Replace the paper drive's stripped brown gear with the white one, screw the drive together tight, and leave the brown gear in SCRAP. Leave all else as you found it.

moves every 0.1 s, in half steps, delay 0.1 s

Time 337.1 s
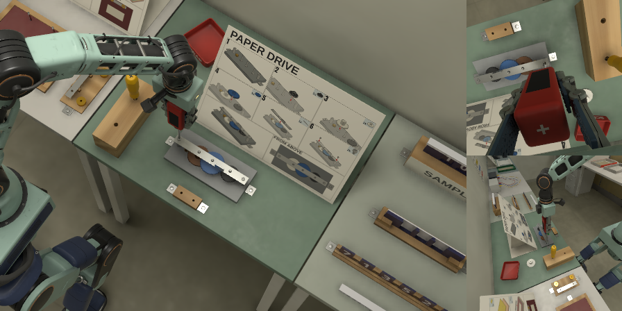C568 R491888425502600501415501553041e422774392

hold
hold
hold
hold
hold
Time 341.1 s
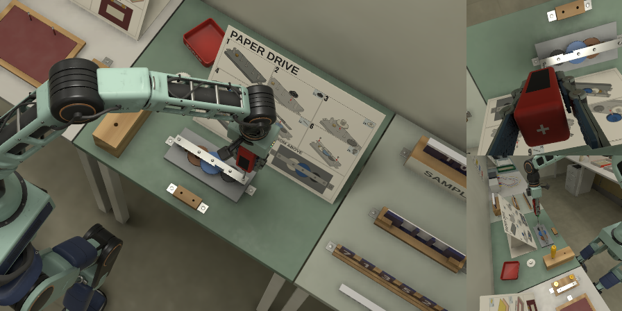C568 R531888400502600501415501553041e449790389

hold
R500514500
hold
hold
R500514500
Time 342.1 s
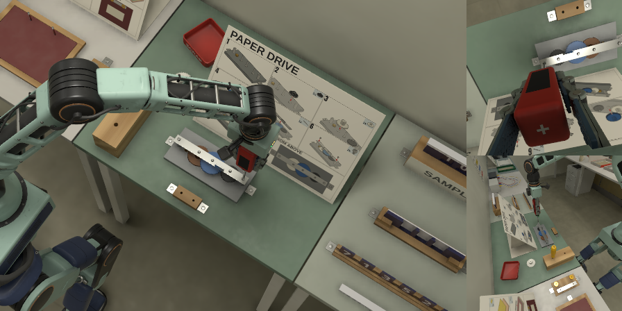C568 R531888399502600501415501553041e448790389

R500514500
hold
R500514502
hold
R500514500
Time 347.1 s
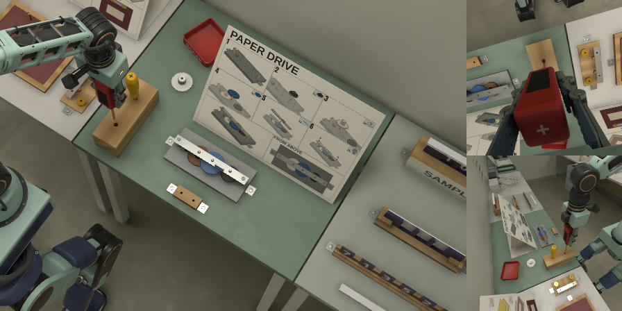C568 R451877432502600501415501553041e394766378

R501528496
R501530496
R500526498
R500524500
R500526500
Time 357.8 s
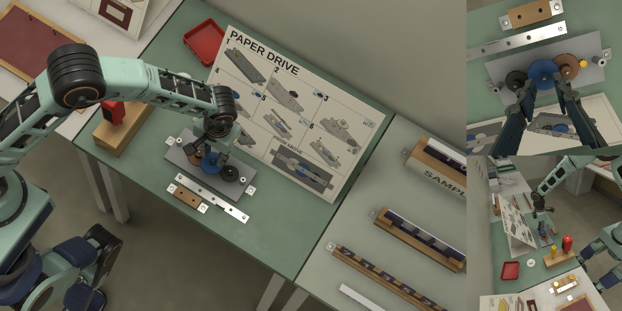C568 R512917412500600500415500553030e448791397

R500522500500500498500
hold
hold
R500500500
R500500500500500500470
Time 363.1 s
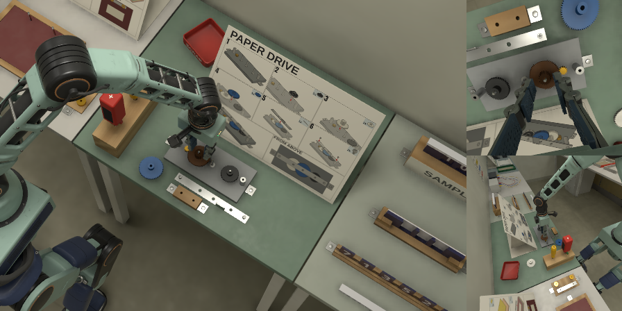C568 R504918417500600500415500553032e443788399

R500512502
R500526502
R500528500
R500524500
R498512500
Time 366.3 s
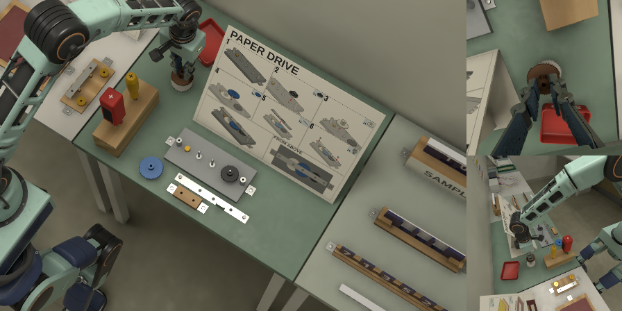C568 R492914471500600500415500553018e436795422

R551512588
R548512584505500497500
R543510576
R533508558
R522506539
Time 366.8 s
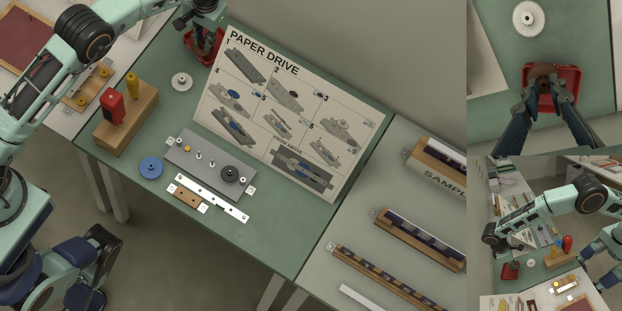C568 R505917494501600501415500553018e444817434

hold
R503498505
hold
hold
R499516504498498502500
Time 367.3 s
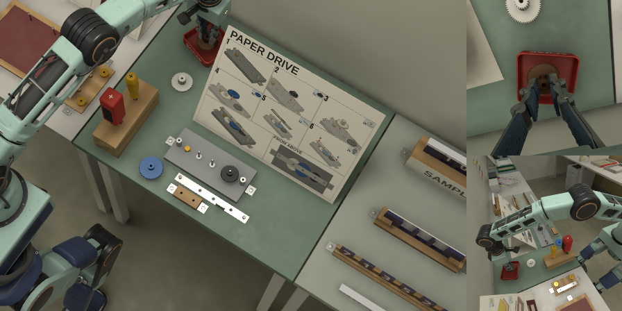C568 R507917497501600502415500553018e446824436

R497532505
R495540505
R498532502
R500524500
R500518498
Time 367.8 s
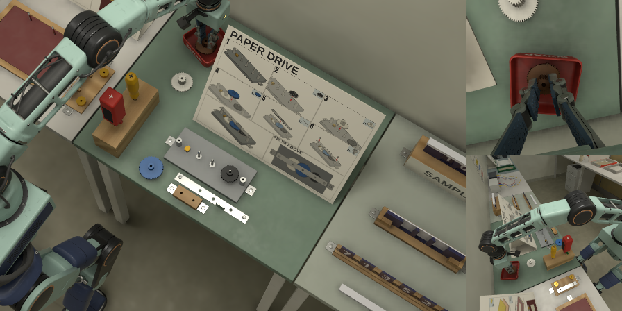C568 R506925498501600501415500552018e447829438

R500510498
hold
hold
R500502500500500500516
hold
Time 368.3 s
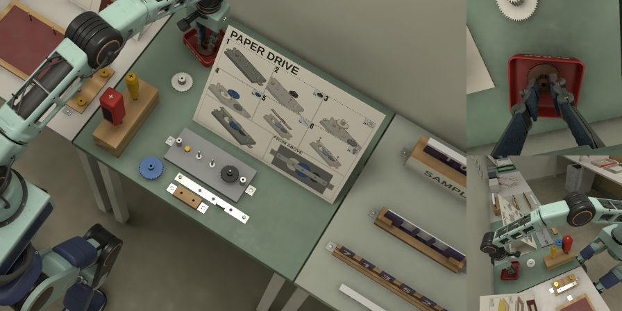C568 R506927498501600501415500552018e447830438

hold
hold
hold
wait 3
R500482500
R500464500
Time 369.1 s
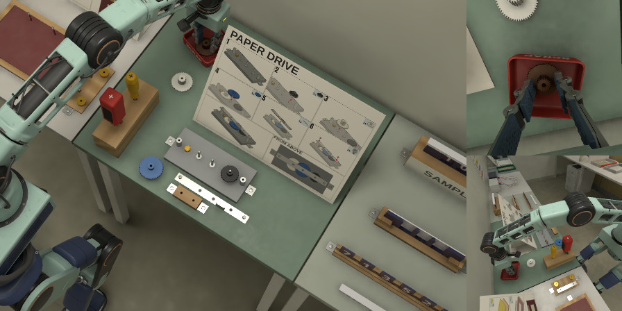C568 R506927498501600501415500552034e447830438

R498448498
R496446491500500500503
R485450472
R474464450498502502505
R465492433
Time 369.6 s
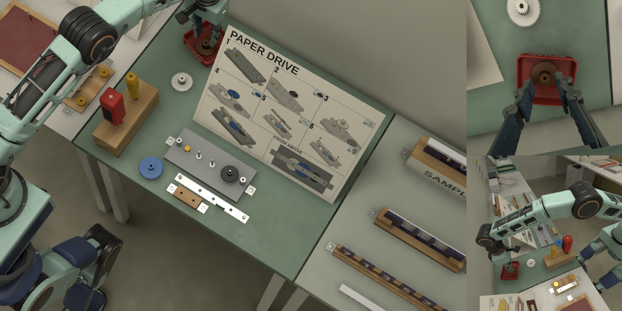C568 R505915495501600501415500552037e445820435

R460518426500500502503
R460528426
R462528429
R470522449
R481516465
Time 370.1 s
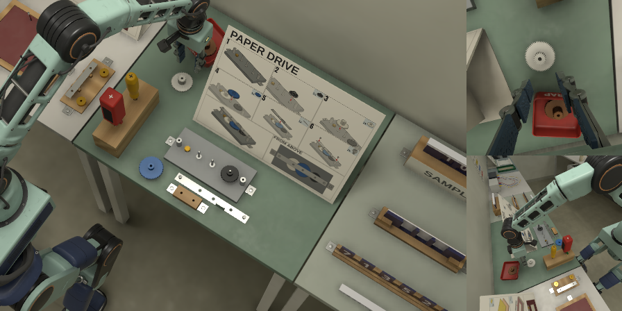C568 R493919474500600501415500553042e439800425

R491508484
hold
R500500500
hold
R500502500498500500500
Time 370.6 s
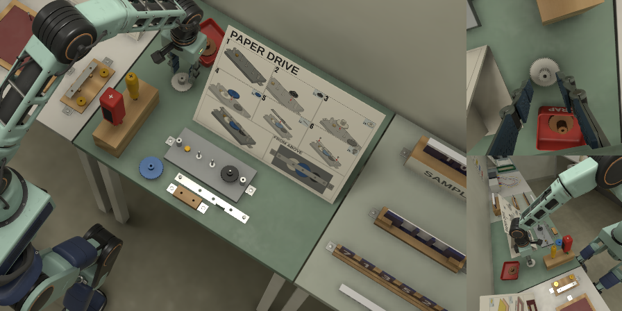C568 R492920471500600501415500553042e438800424

R496516499
R494532499
R496538499
R500530500
R500518500
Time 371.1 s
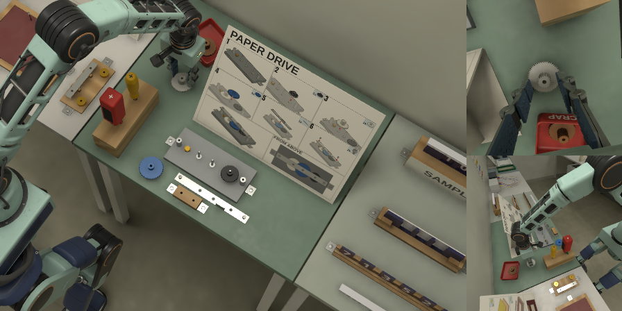C568 R491926471500600500415500553042e439802426

hold
hold
R500498500500500500460
R500500500500500500460
R500500500500500500460
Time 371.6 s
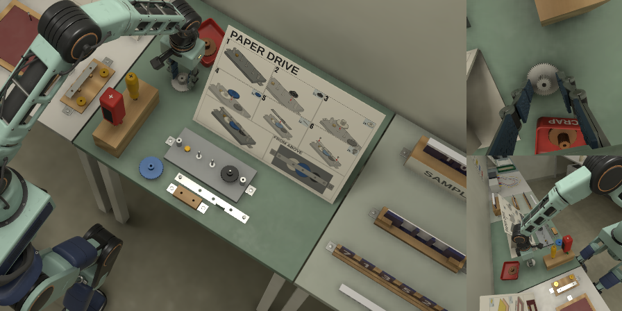C568 R491928471500600500415500553040e440803426

hold
hold
hold
hold
hold
R500482498
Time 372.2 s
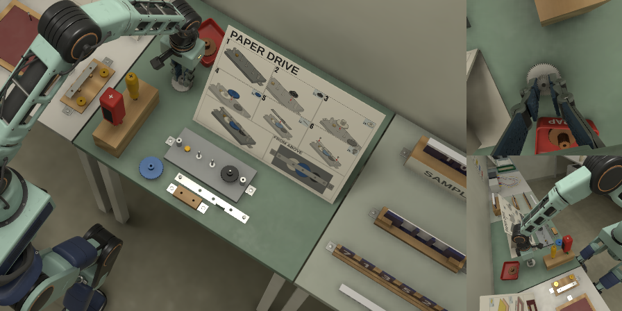C568 R491928471500600500415500553018e440803426

R498464491
R494458472
R490464449
R487466426
R485466413
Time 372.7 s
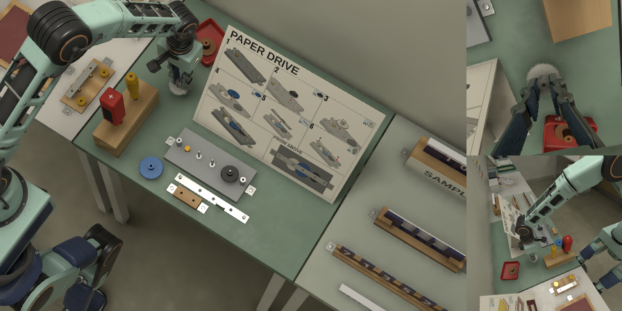C568 R489918460501600500415500553018e436793418

R494470409
R505476407
R518486412
R529492420
R538498424
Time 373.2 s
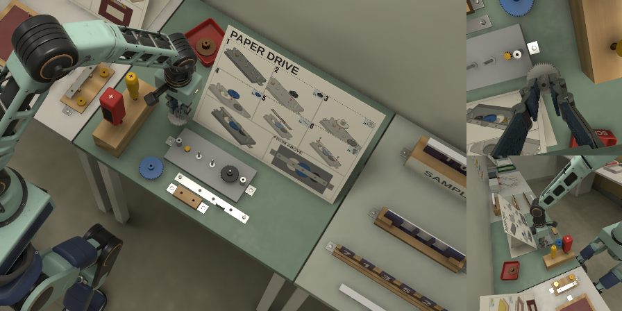C568 R491913438500600500415500553018e434785407

R543502429
R542504435
R537506442
R530506455
R521506470
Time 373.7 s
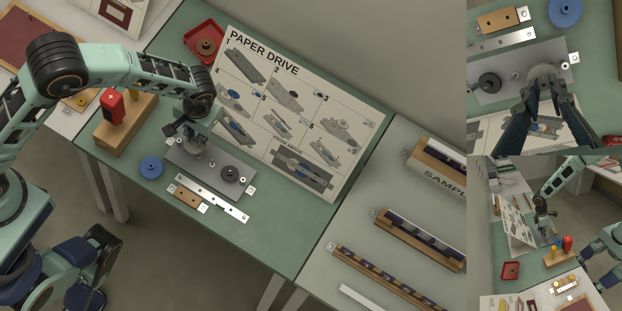C568 R501914420500600500415500553018e440786399

R510504484
R503502495
hold
hold
R500502500
R500506500
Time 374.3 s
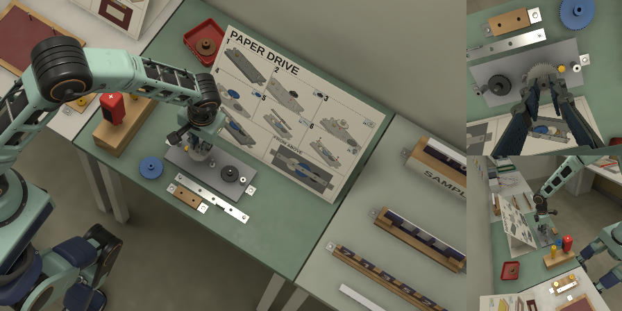C568 R503915417500600499415501553018e441786397

R500510500
R500512500502500500500
R500512500
R500512500
R500510500
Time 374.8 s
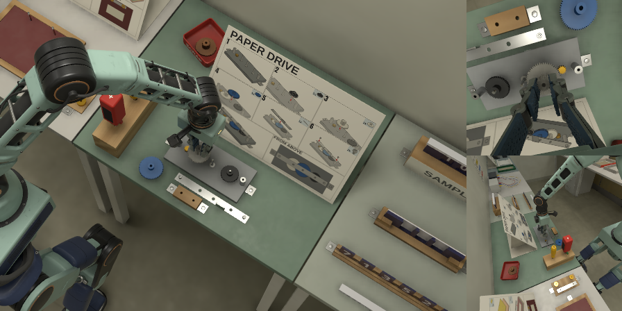C568 R504917417500600500415500553018e443788397

R500510500
R500510500
R500512500
R500512500
R500512500
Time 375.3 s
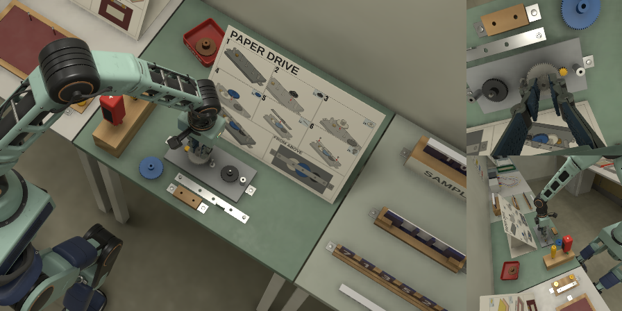C568 R504921417500600500415500553018e444789398

R500510500
R498510500
R500512500
R500512500
R500508500
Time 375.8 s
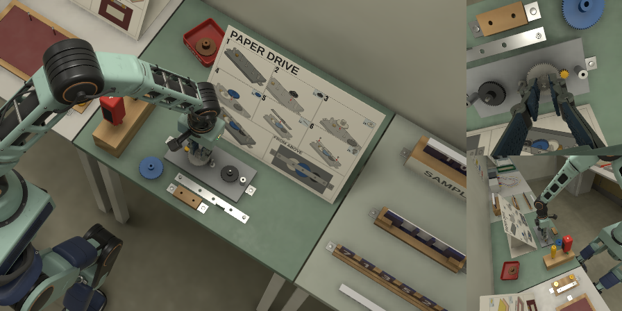C568 R504924417500600500415500553018e446790399

hold
hold
R500502500500500500514
hold
hold
hold
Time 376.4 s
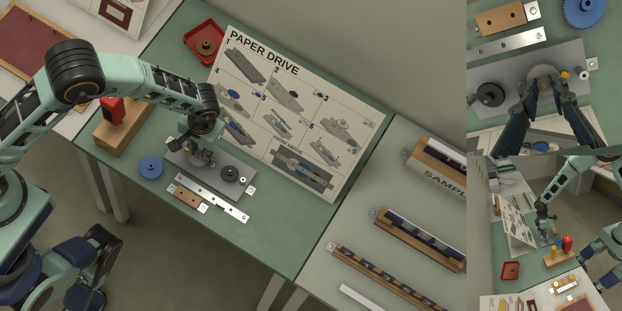C568 R504925417500600500415500553028e447791399

hold
hold
R500478500
R496456499
R478444496
R455450489500500500504
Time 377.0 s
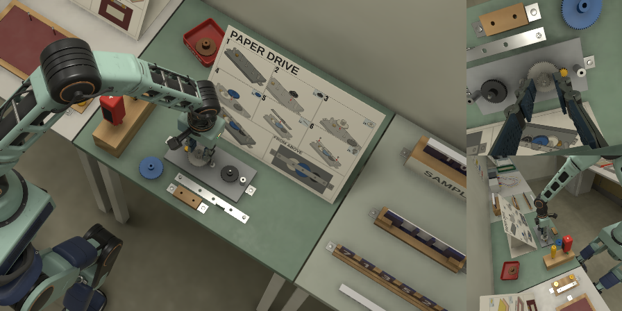C568 R503920417500600500415500553032e444788398

R432474482
R415502476498500502507
R409518475
R413520478
R434516482
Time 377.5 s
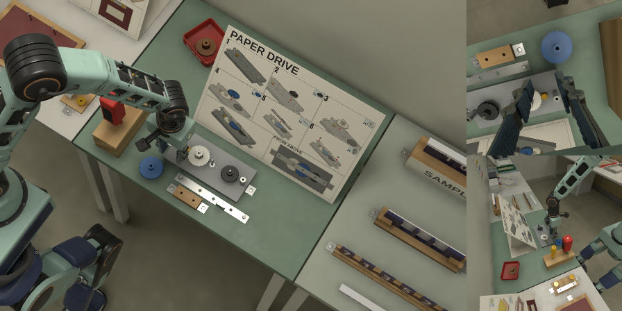C568 R484915412500600500415500553039e431779394

R455510489
R479506494
hold
R500500500
hold
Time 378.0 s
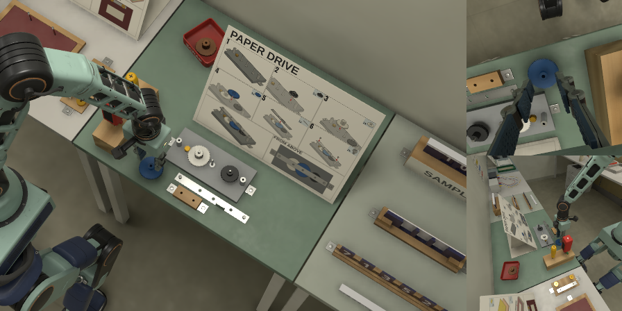C568 R474918409500600500415500553039e427776392

R500502500
R502518500
R502534498
R502536498
R500530500
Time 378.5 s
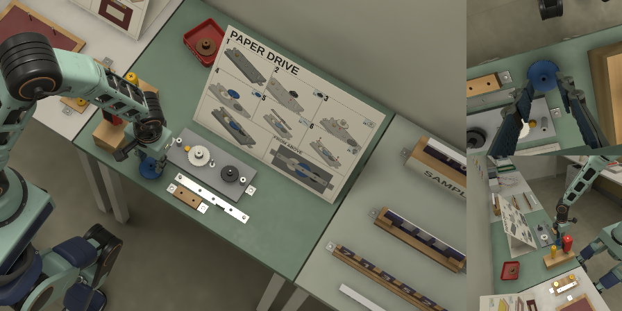C568 R474923409500600499415500553039e430778394

R500516500
R500506500
hold
R500500500500500498461
hold
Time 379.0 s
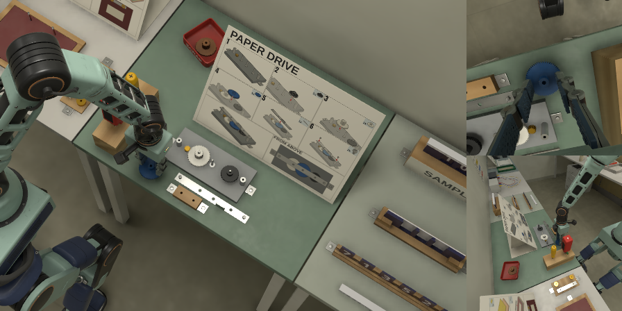C568 R474926409500600500415500553039e433780395

hold
hold
hold
hold
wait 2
R502480500
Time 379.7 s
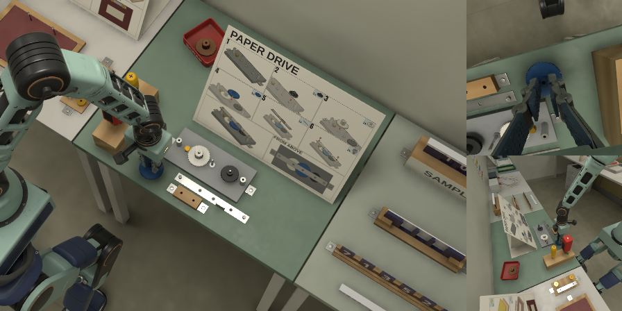C568 R474926409500600500415501553015e433780395

R510458500
R532448503
R554448505
R573452505
R583458505
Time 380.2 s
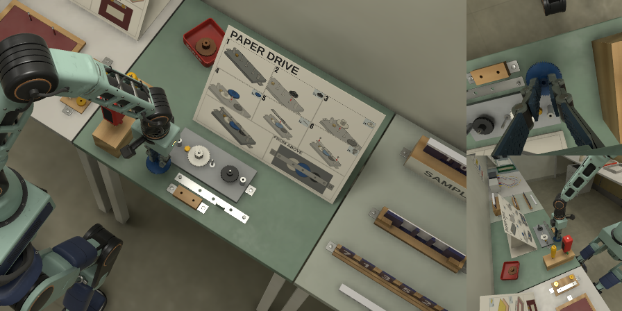C568 R480916410501600500415501553015e429777392

R587476506502500500500
R589492506
R584504507
R574512505
R554516503
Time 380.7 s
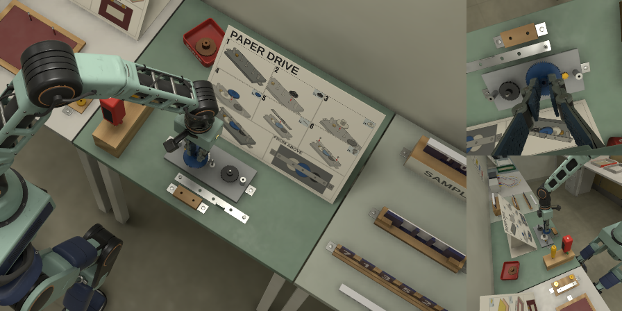C568 R504910411499600500415499553015e440784393

R532516503
R514508501
R504502501
hold
R500500500
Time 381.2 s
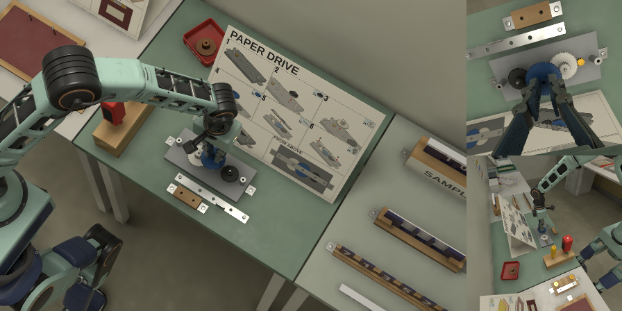C568 R512913412500600500415500553015e446789395

hold
R500504500
R500510500
R500512500500500502500
R500512500
R500512500
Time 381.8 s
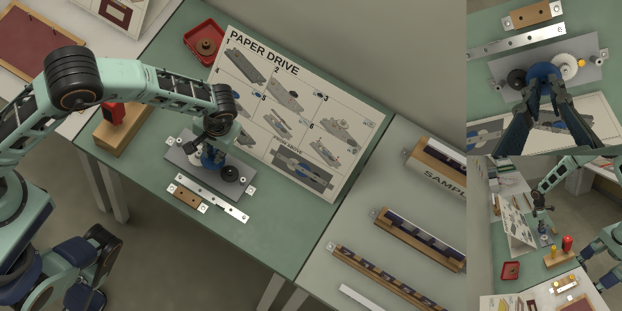C568 R512914412499600500415499553015e447790395

R500512500
R500510500
R500510500
R500512500
R500512500
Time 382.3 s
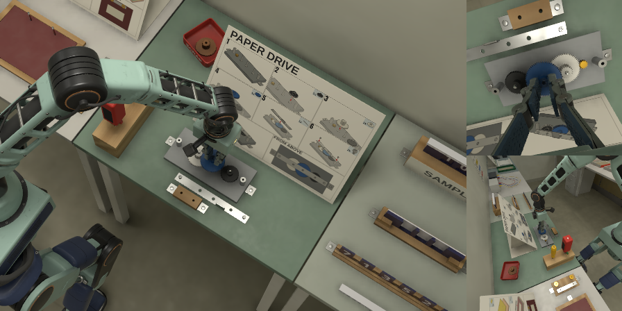C568 R512918412499600500415499553015e448791395

R500512500
R500510500
R500510500
R500512500
R500512500
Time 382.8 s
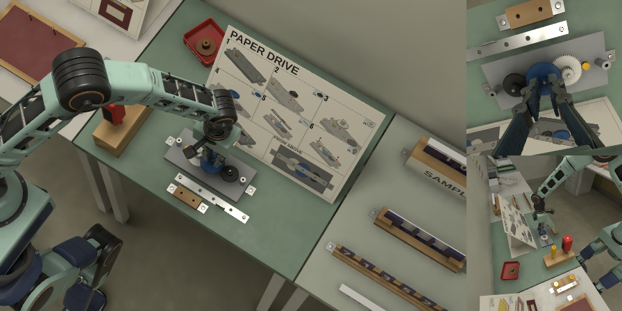C568 R512921412499600500415499553015e450793396

R500508500
hold
R500500500
hold
hold
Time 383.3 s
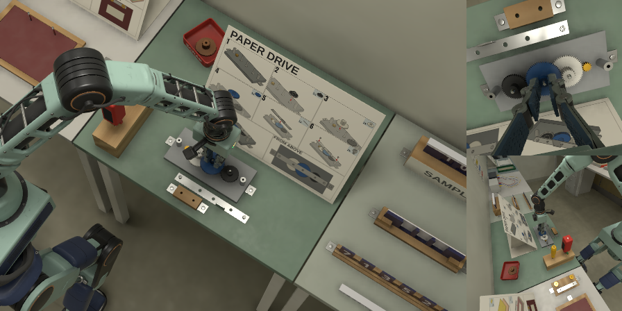C568 R512922412499600500415499553015e450793396

hold
hold
hold
R500500500500500500514
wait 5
R500480500
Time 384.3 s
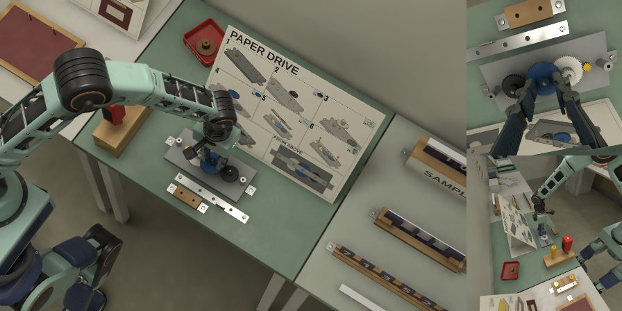C568 R512922412499600500415499553029e450793396

R501458496
R506444479500500500503
R511452457500500500505
R515482438
R517516426500500500504
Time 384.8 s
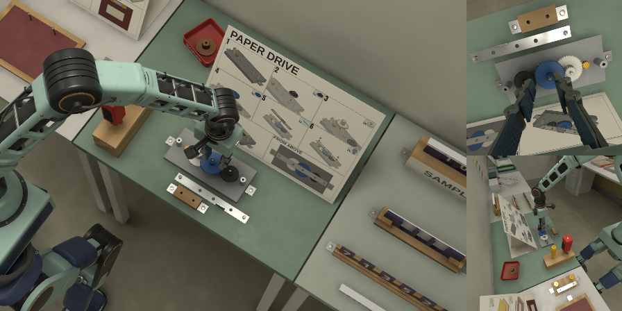C568 R513911407500600500415500553034e446788392

R518542424
R515550430
R512544443
R510528463
R504514482
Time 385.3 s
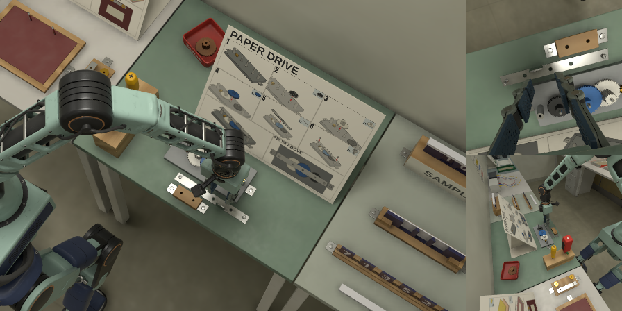C568 R518921388499600500415499553038e453793384

hold
R500500500
hold
R500502500
R500514498
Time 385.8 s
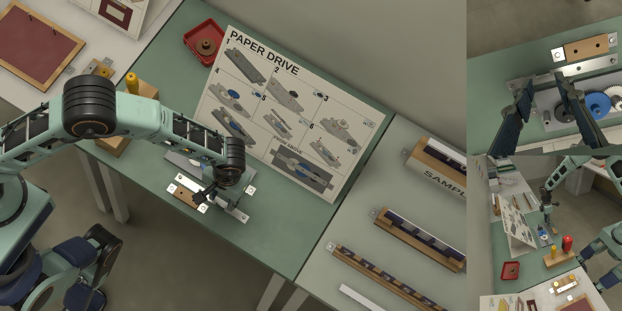C568 R518922386500600500415500553038e454794383

R502526498
R502528498500502500500
R500524500
R500514500
R500504500
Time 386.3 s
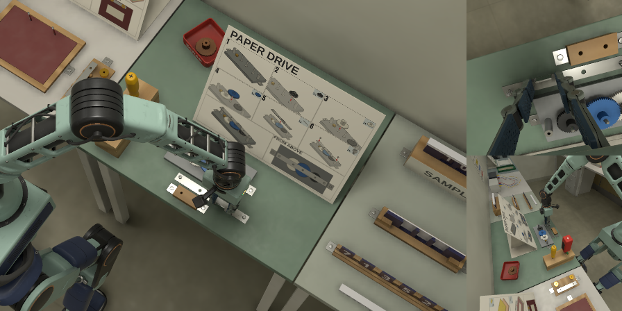C568 R518929386500600500416500553038e457797384

hold
R500500500500500500477
R500500500
hold
hold
hold
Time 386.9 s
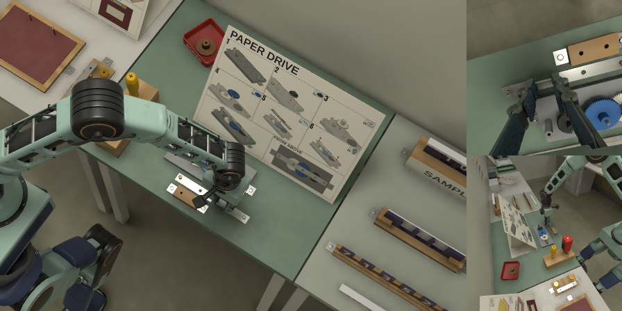C568 R519929386500600500416500554026e457797384

hold
R500482500
R500464500
R500454500
R500454502
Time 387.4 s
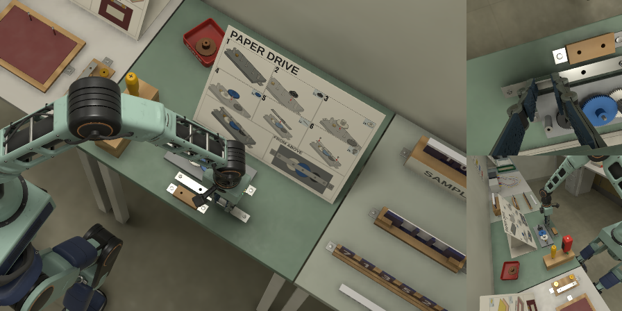C568 R519925386500600500415500553025e455795383

R501456516
R499460535
R498472551
R496490558
R497498563500498500500
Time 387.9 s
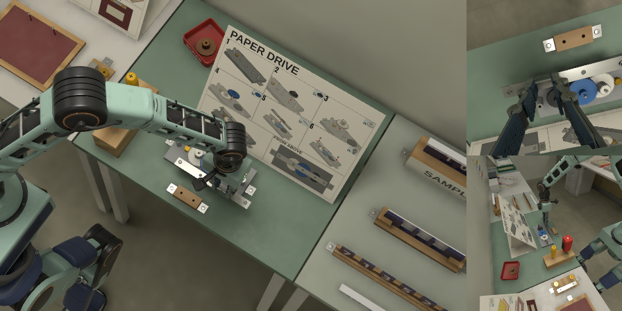C568 R518914392500600500416500554025e450790386

R496500560
R496502550
R497502536
R498500518
hold
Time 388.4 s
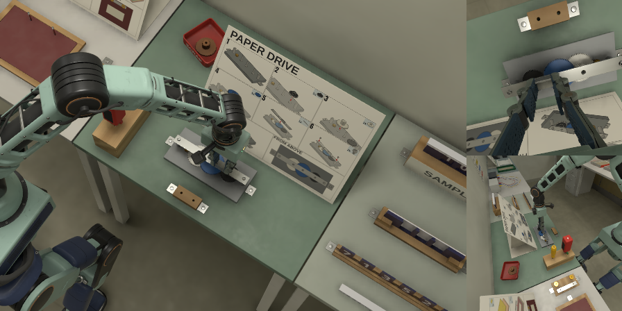C568 R517914407500600500415500553025e449791393

R500500500
hold
hold
R500504500
R502510500
R502512500500502500500
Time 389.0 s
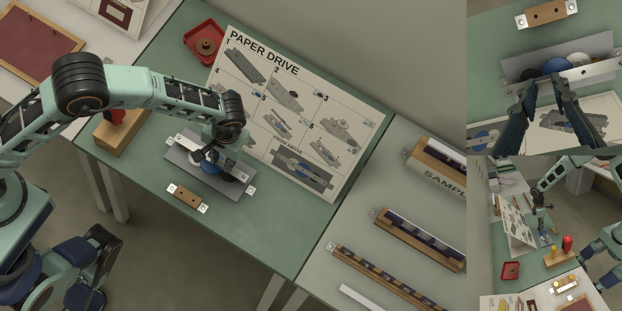C568 R517915407500600500415500553025e449792393

R500510500
R500508500
R500510500
R500508500
R500504500
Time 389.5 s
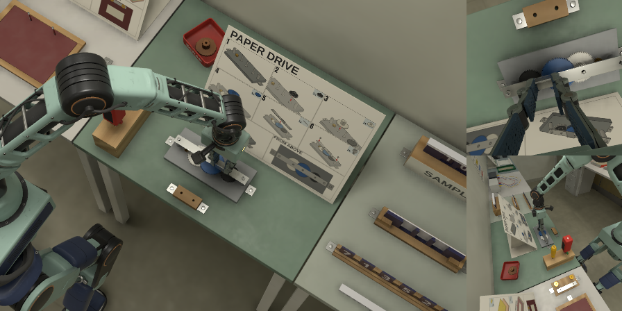C568 R517918407500600500416500554025e451793393

R500500500
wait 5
R500500500500500500514
hold
hold
hold
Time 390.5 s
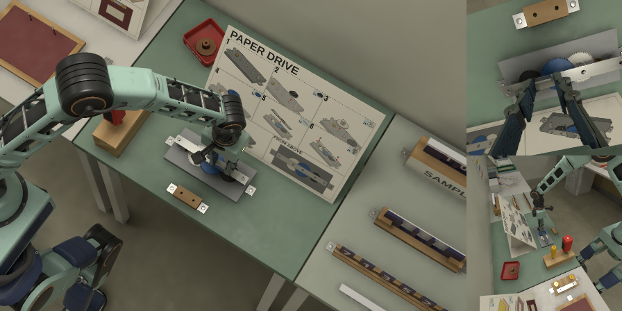C568 R517918407500600500416500554038e451793393

hold
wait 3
R500480500
R496460501500500500503
R480446508500502500500
R458440514500504500504
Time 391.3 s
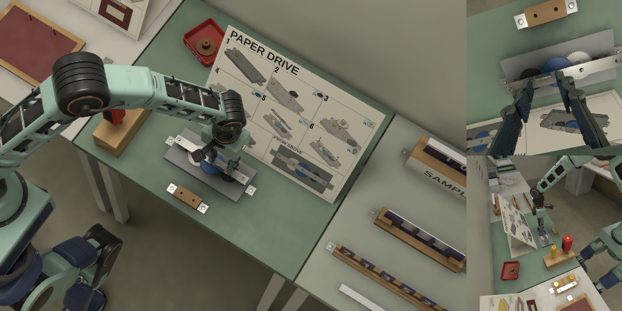C568 R517914408500600500416500554042e449791393

R441436518498506500500
R430436520498508500504
R428438524500508502500
R425438525500508502504
R425438525500508502500
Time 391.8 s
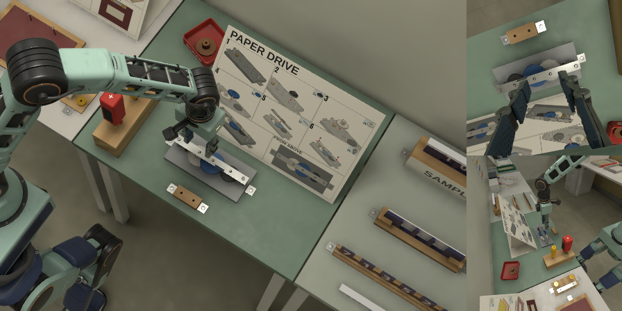C568 R501897413501600500419501559050e431778392

R428438524500508502504
R428438524500506502500
R425438525500506502504
R428440524500508502500
R425440525500508502505
